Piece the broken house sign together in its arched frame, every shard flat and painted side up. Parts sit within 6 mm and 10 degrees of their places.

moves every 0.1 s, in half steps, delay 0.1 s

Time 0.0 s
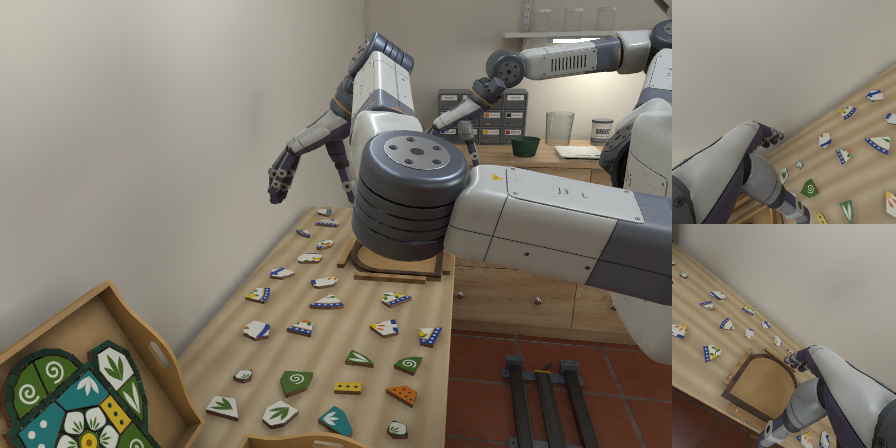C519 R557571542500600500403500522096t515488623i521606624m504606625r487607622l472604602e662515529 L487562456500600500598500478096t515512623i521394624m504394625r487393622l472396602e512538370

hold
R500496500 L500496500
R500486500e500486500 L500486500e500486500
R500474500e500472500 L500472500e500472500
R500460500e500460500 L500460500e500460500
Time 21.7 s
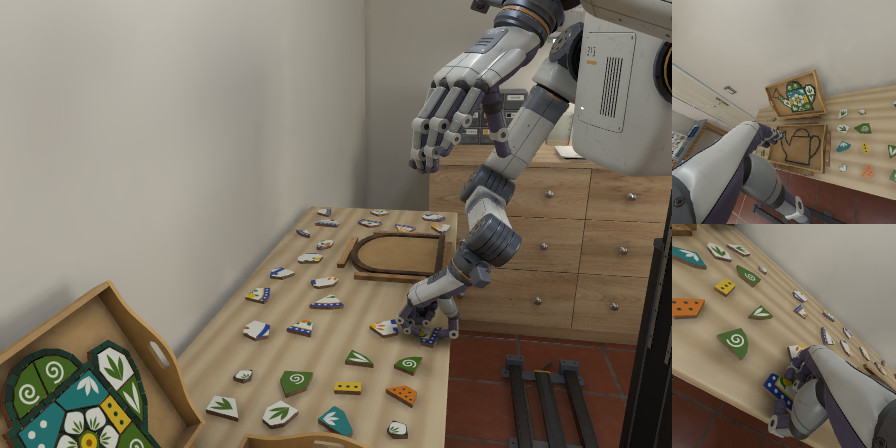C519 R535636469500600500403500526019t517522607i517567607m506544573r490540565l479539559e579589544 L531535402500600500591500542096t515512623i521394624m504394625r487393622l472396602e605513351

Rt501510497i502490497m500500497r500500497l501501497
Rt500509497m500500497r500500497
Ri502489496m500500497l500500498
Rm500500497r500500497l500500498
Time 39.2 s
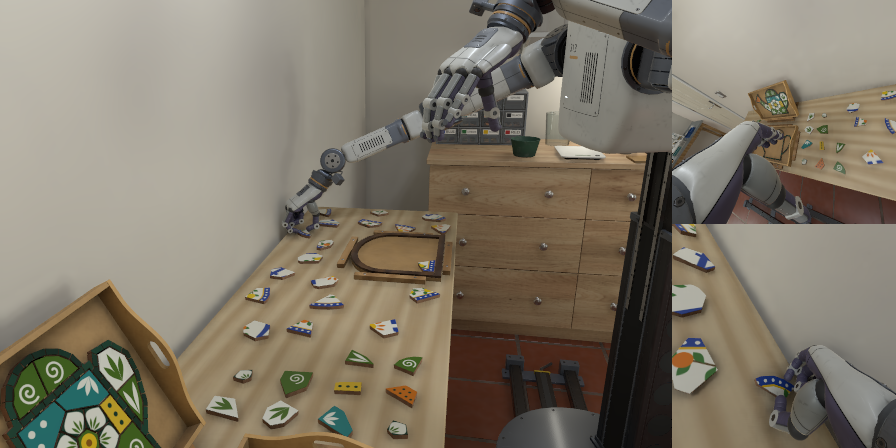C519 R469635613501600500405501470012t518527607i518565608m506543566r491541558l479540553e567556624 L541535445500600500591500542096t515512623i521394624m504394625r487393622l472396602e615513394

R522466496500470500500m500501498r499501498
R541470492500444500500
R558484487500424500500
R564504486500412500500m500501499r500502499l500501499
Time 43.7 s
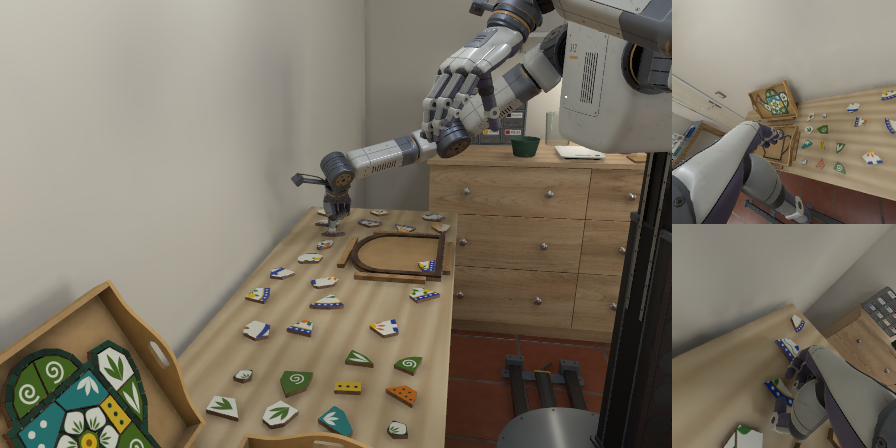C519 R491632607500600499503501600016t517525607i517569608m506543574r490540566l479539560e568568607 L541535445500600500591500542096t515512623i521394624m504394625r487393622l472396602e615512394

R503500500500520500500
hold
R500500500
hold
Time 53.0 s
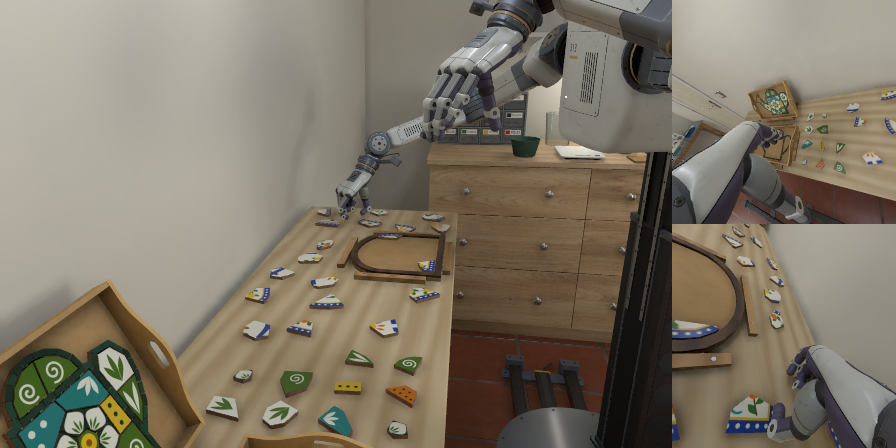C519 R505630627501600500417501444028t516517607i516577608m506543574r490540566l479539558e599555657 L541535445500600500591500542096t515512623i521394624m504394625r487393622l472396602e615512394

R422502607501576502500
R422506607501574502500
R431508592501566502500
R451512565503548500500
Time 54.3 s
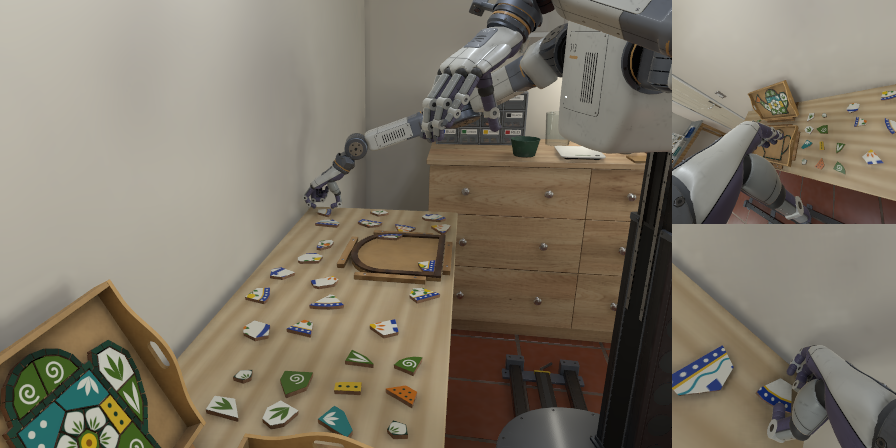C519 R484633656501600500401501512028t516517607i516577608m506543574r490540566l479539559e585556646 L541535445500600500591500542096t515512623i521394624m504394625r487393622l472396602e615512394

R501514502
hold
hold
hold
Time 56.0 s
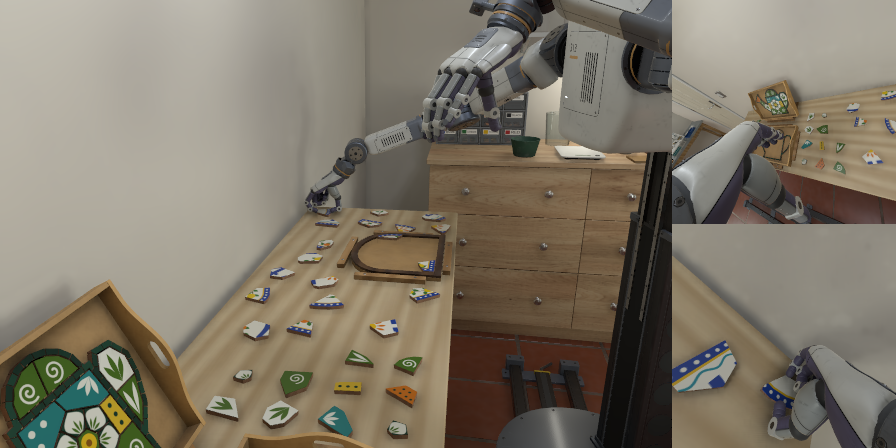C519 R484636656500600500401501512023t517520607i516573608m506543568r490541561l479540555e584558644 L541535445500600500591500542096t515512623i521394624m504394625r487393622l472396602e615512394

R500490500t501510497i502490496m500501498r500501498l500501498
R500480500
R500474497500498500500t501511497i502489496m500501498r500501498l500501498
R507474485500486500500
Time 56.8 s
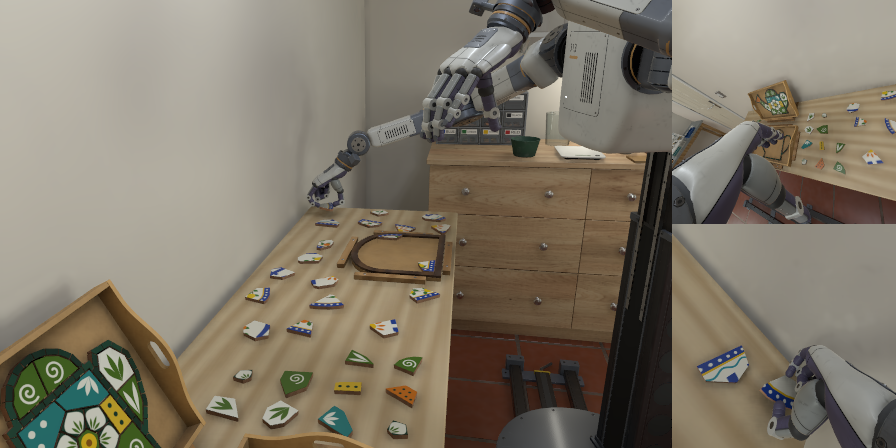C519 R487630650501600500400501491024t517520607i517572608m506545564r490542557l478541552e588555649 L541535445500600500591500542096t515512623i521394624m504394625r487393622l472396602e615512394

R543498409500410500500
R542500405498408501500e491508487
R543500406497408500500e480506480
R543500406499408498500e470508472
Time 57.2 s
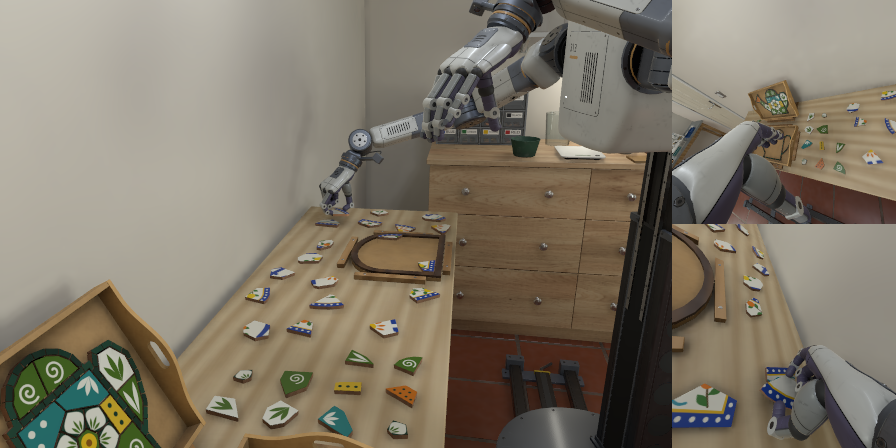C519 R496629631500600501425501434024t517520607i517572608m507545563r489543556l478541551e590557649 L541535445500600500591500542096t515512623i521394624m504394625r487393622l472396602e615512394

R543500406499408498500e465508466
R543500406499408498500
R543500406499408498500
R541500408500410497500
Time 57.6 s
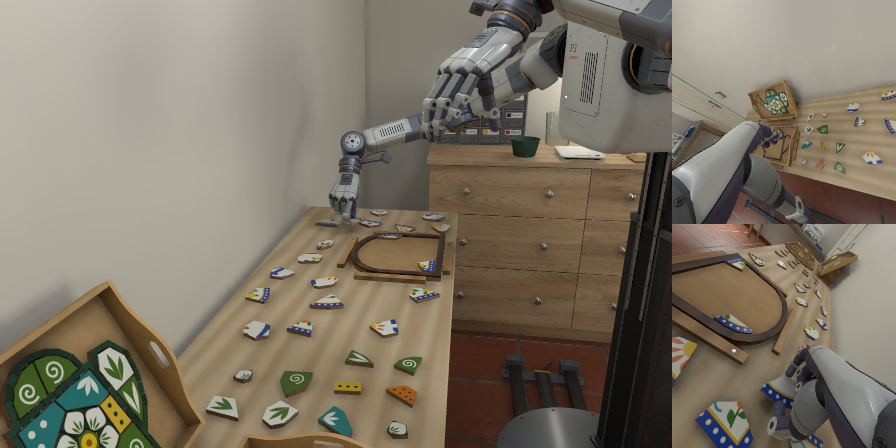C519 R505629612500600501481501402024t517520607i517572608m507545563r489543556l478541551e583559643 L541535445500600500591500542096t515512623i521394624m504394625r487393622l472396602e615513394

R543500406502408499500
R543504406502408499500
R542506412499414498500
R532506432499432498500e465498449
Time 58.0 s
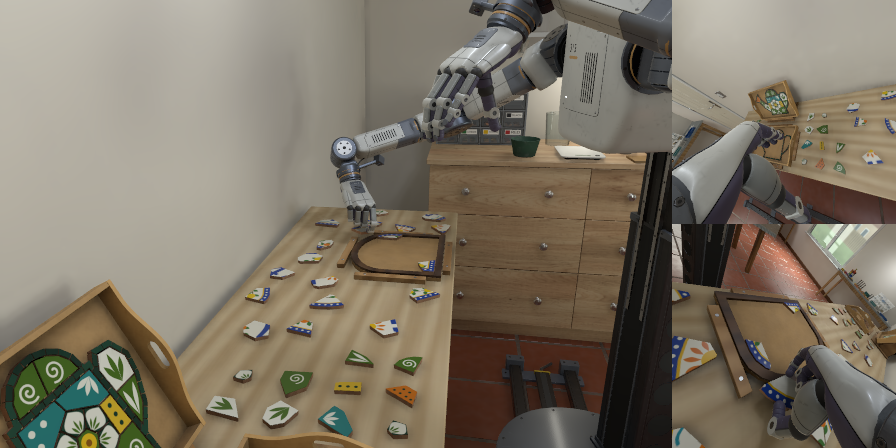C519 R514630593499600501545501411024t517520607i517572608m507545563r489543556l478541551e575560632 L541535445500600500591500542096t515512623i521394624m504394625r487393622l472396602e615512394

R521506455502454499500
R509502479502478499500
R504502492
hold
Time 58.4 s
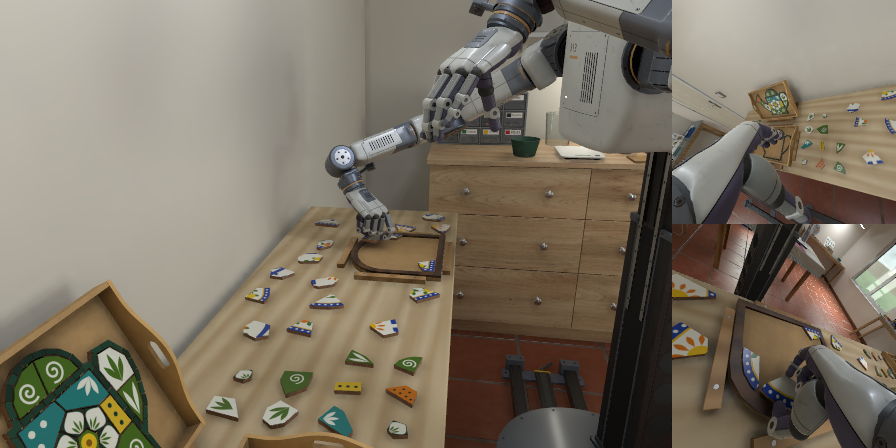C519 R519631583499600501573501432024t517520607i517572608m507545563r489543556l478541551e570560624 L541535445500600500591500542096t515512623i521394624m504394625r487393622l472396602e615512394

hold
hold
R500502497
R502504496
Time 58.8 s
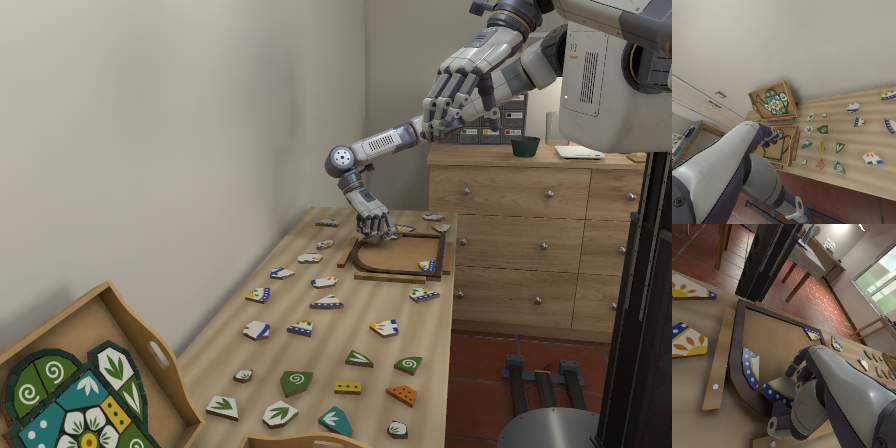C519 R519631583500600501573501432024t517520607i517572608m507545563r489543556l478541551e570560624 L541535445500600500591500542096t515512623i521394624m504394625r487393622l472396602e615512394

R503508498
R502512499
R501512502
R500508503
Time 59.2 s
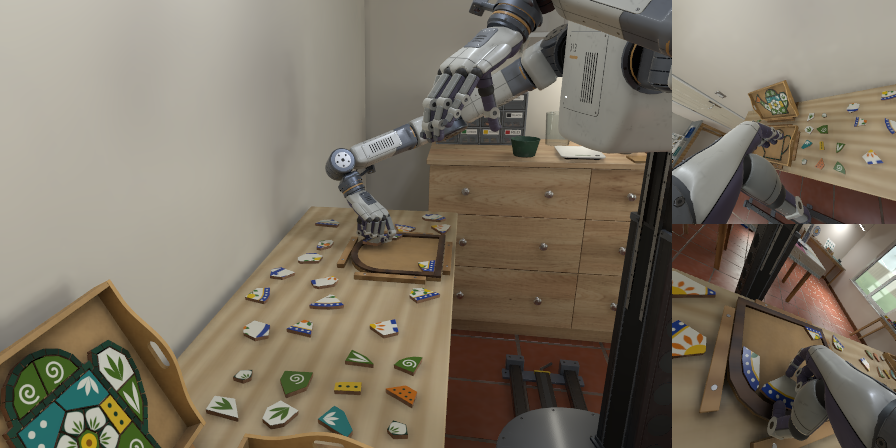C519 R519633582500600501573501432024t517520607i517572608m507545563r489543556l478541551e570561623 L541535445500600500591500542096t515512623i521394624m504394625r487393622l472396602e615512394

hold
R501500504
hold
R500500503
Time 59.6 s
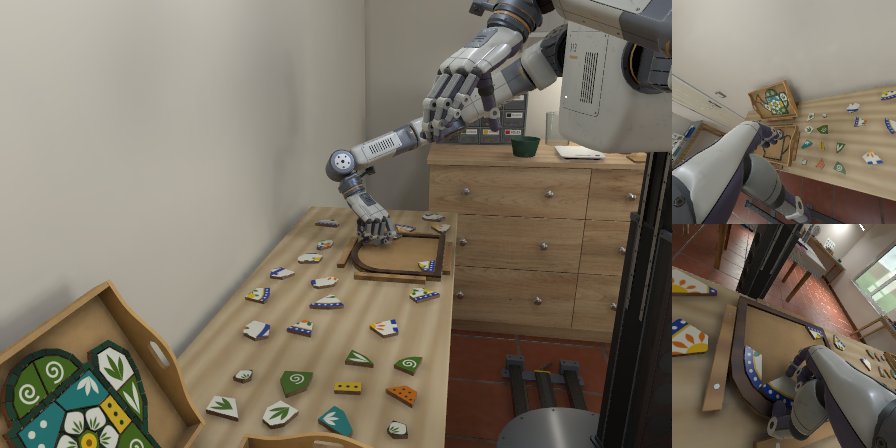C519 R519633583500600501573501432024t517520607i517573608m507545563r489543556l478541551e570561623 L541535445500600500591500542096t515512623i521394624m504394625r487393622l472396602e615512394

hold
hold
Rt501508498i501492498
Rt500503499i500497499
Rt500499500i500501500
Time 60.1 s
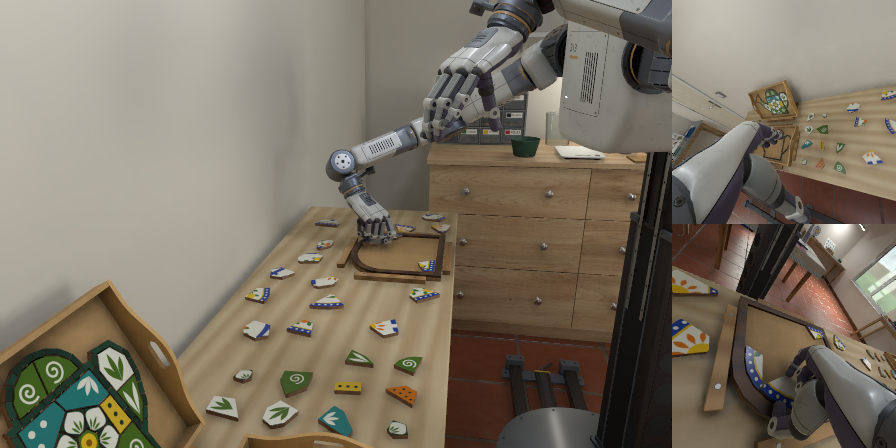C519 R519633583500600501573501432024t517520607i517573608m507545563r489543556l478541551e570561623 L541535445500600500591500542096t515512623i521394624m504394625r487393622l472396602e615512394

Rt499497500i500503500
Rt499496500
Rt500498500m500499503r500499502l500500502
R500498500i499501500m500500506r500500504l500499504
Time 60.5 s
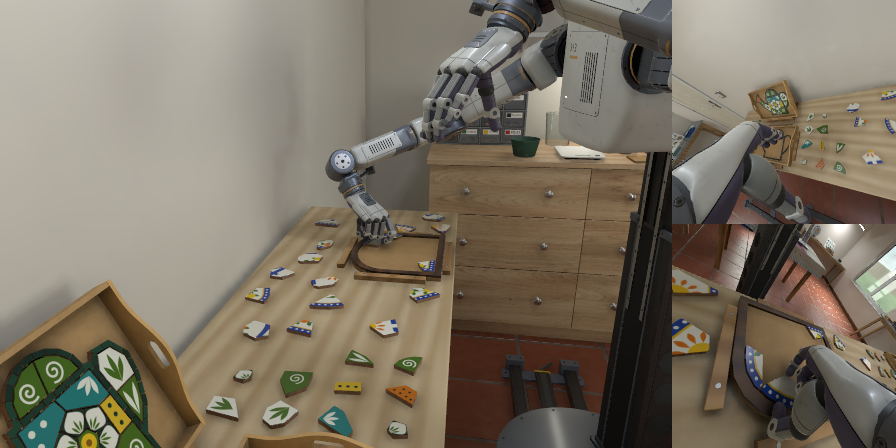C519 R519633583500600501573501432027t516518607i517575608m507545563r489543556l478541551e570561623 L541535445500600500591500542096t515512623i521394624m504394625r487393622l472396602e615512394

R500492500m500498507r500499504l500499503
R501484504m500500506l501497504
R503484518500512500500m500500505r501497504l501499503
R506488538500530500500t499500500l501499504
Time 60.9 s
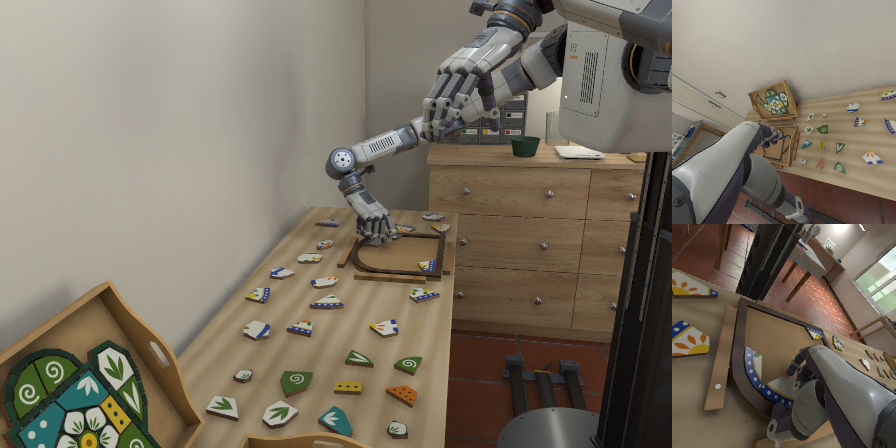C519 R519632583500600501573501432027t517517607i516576608m507543570r490542560l478540555e570561624 L541535445500600500591500542096t515512623i521394624m504394625r487393622l472396602e615512394

R510494572500556500500m500500503r500499504
R513496599500576500500r500500502
R514498614498586501500r500500502e591488604
R514500614498588501500r500500501e592480596
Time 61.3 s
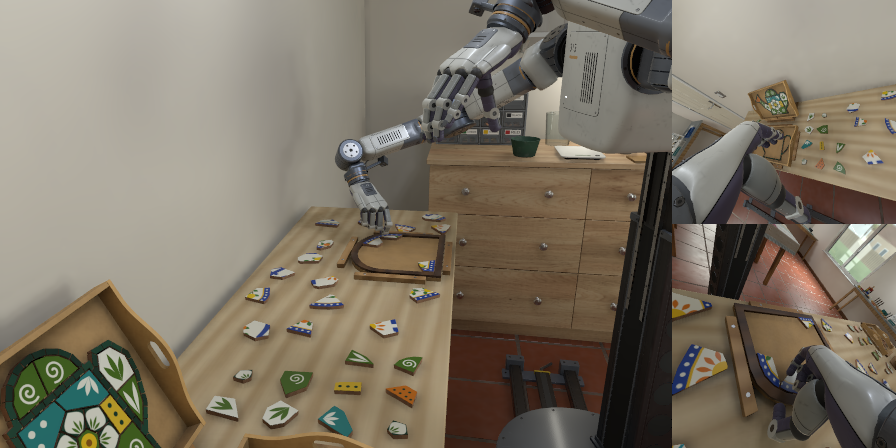C519 R521630596500600501545501411027t516517607i516576608m506543574r490540565l479539559e580561638 L541535445500600500591500542096t515512623i521394624m504394625r487393622l472396602e615512394

R515500615500588500500
R514500611500588500500
R514500611500588500500
R515502613498586501500
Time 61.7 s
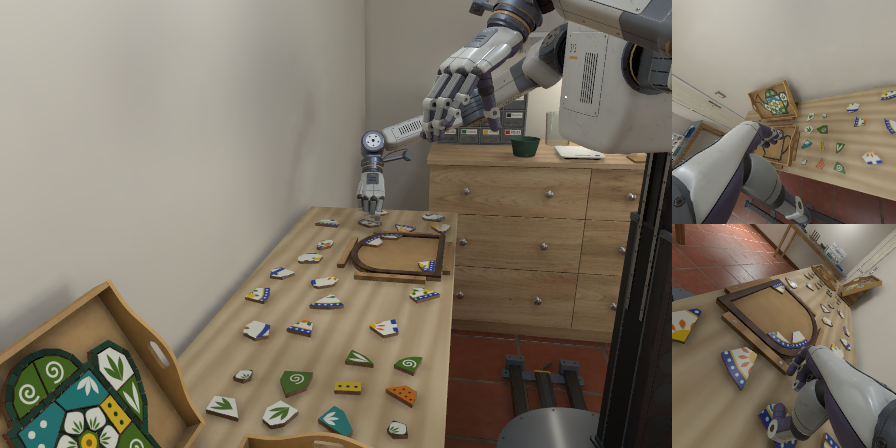C519 R524630620501600501483501402027t516517607i516576608m506543574r490540566l479539559e599556656 L541535445500600500591500542096t515512623i521394624m504394625r487393622l472396602e615513394

R515504615500588500500
R513508609501584502500
R510512585501566502500e538462524
R506512555500544500500e519474513
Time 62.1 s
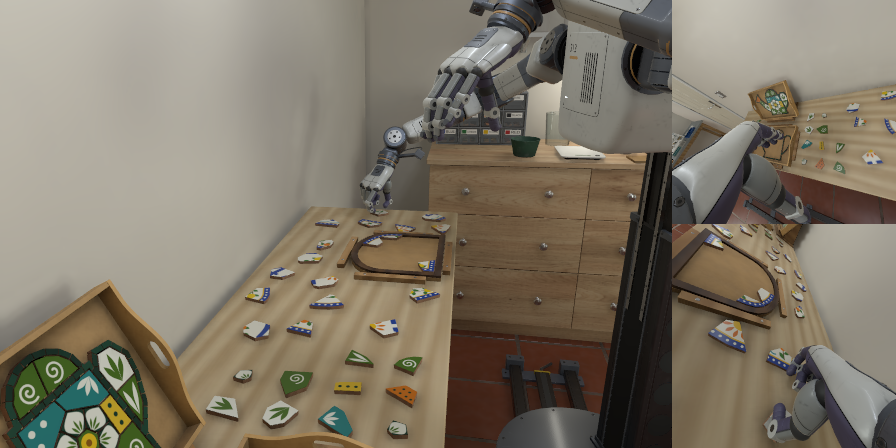C519 R527631643501600500429501430027t516517607i516576608m506543574r490540566l479539559e614547666 L541535445500600500591500542096t515512623i521394624m504394625r487393622l472396602e615513394

R503508528500522500500
hold
hold
hold
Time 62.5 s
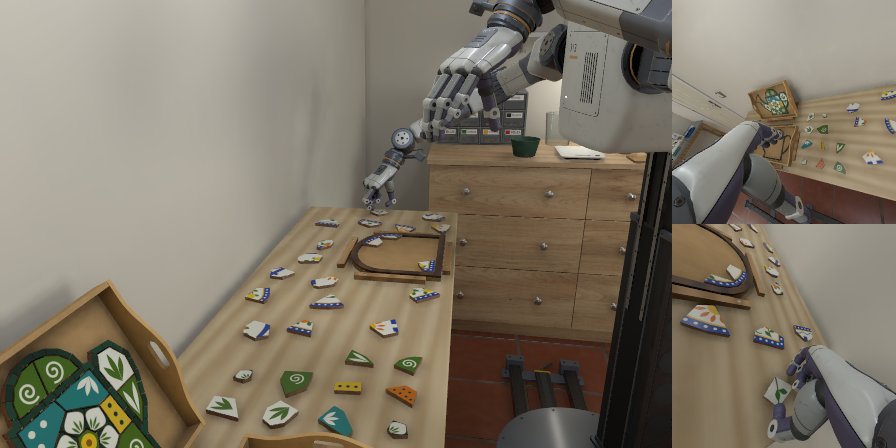C519 R528632651501600500416501446027t516517607i516576608m506543574r490540566l479539559e617544667 L541535445500600500591500542096t515512623i521394624m504394625r487393622l472396602e615512394

R500512500500500500500
R500522500500502500500
R499524498
R499514498
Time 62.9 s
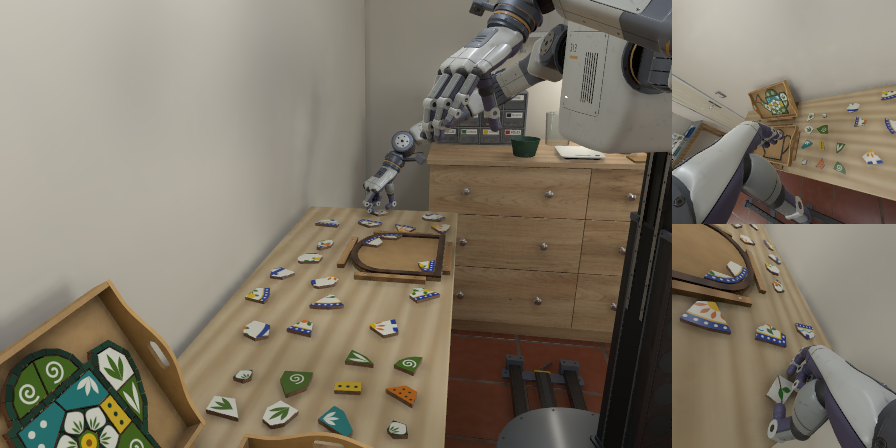C519 R528635651501600500416501447027t516517607i516576608m506543574r490540566l479539559e617546667 L541535445500600500591500542096t515512623i521394624m504394625r487393622l472396602e615512394

R500506500
hold
hold
Rt501506500i501494500
Rt502513500i502488500
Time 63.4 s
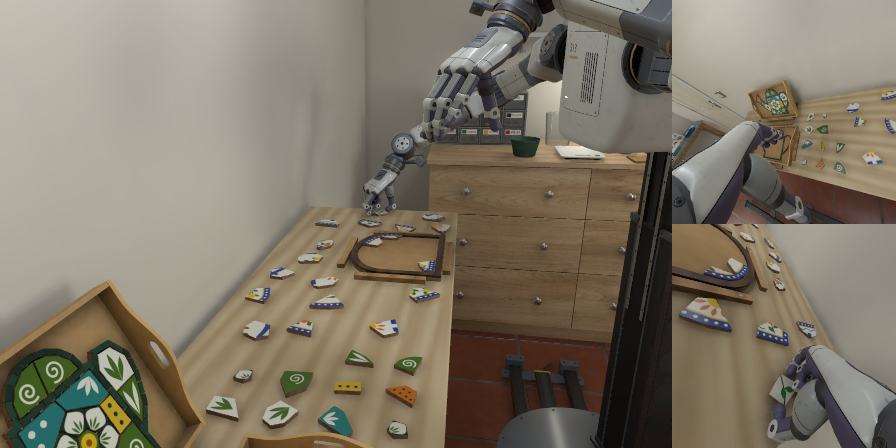C519 R527636651501600500416501446027t516518607i516576608m506543574r490540566l479539559e616547666 L541535445500600500591500542096t515512623i521394624m504394625r487393622l472396602e615512394

hold
Rt500504500i500499499
Rt499501498i500496497m500500499r500501499
Rt500504496i501492495m500500497r500500497l501500497
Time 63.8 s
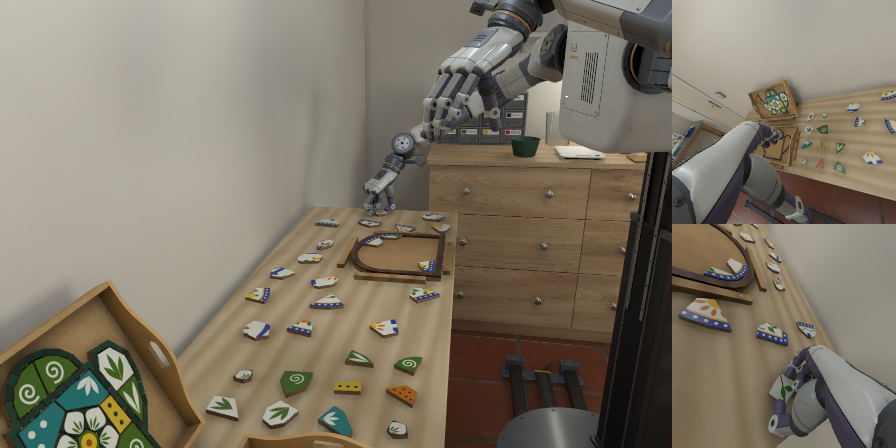C519 R528636651501600500416501446020t517522608i517572609m506543574r490540566l479539559e616547666 L541535445500600500591500542096t515512623i521394624m504394625r487393622l472396602e615512394

Rt501507496i502490495
Rt501508497i502491496m500500497r500500497
Rt501510497i502489496m500500497r500500497l501500497
Rt500510497m500500497
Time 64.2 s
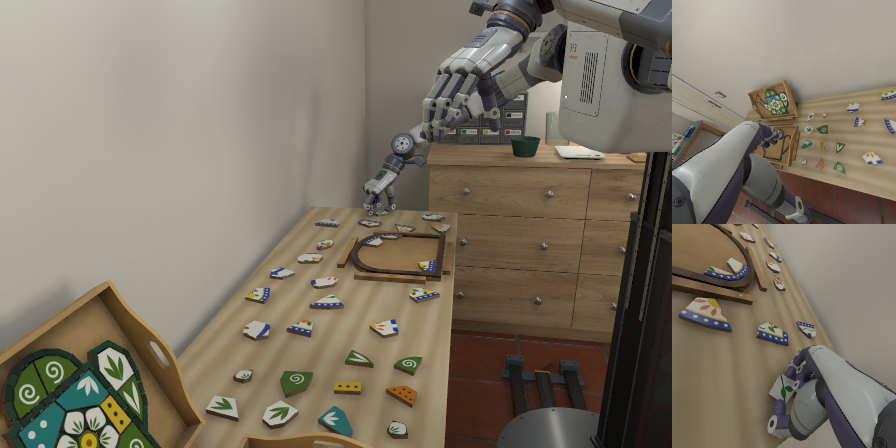C519 R527636651501600500416501446021t517521607i517571608m507543571r490540562l479539556e616547666 L541535445500600500591500542096t515512623i521394624m504394625r487393622l472396602e615512394

Rm500500497r500500497
Rm500500497r500500497l500500498
R500498500
R500494500m500500497r500501498l500501498
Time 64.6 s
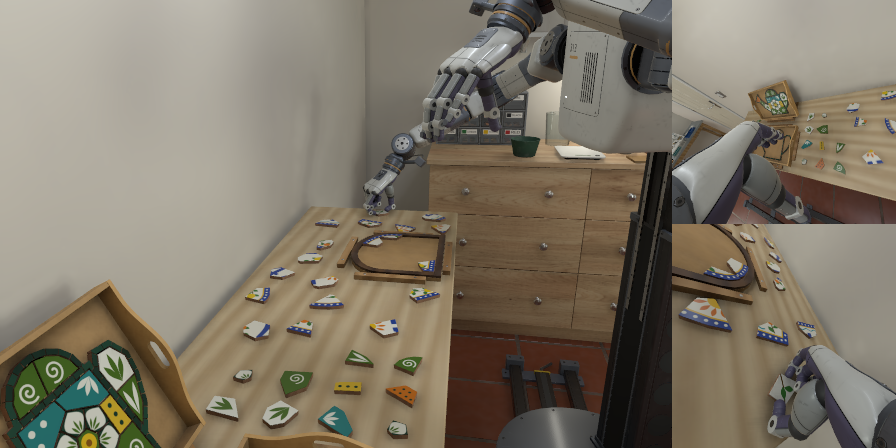C519 R527636651501600500416501446021t517521607i517571608m507544567r491540559l479539553e616547666 L541535445500600500591500542096t515512623i521394624m504394625r487393622l472396602e615512394

R500486500
R500476500m500500497l500501499
R499472488500502500500m500501498r499501499l500501499
R501476467500506500500
